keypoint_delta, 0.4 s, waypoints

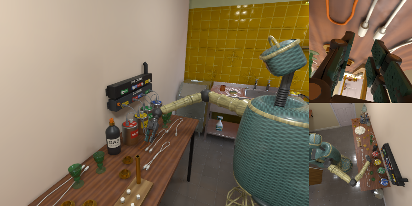R -41 728 1112, -28 72 -63, 91 0 -40, 30. Base. Camera 804, 0 35 94, 100 -1 0

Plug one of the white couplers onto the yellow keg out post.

R488524483498499499498500499 B500500500
